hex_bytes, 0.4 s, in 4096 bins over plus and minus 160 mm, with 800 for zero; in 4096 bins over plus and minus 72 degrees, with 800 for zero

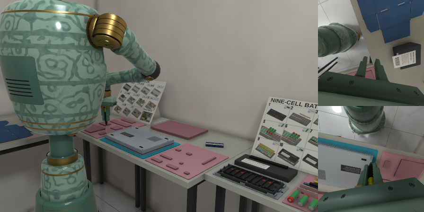R -278 387 1377, 1 100 1, -94 0 33, 12. L -640 307 1475, 0 100 1, -25 -1 97, 22. Base. Camera 506, 0 22 97, 100 -1 0

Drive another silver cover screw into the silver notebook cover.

7FB7F37F97F27FC25EFEF800800800800800800CC4800800800
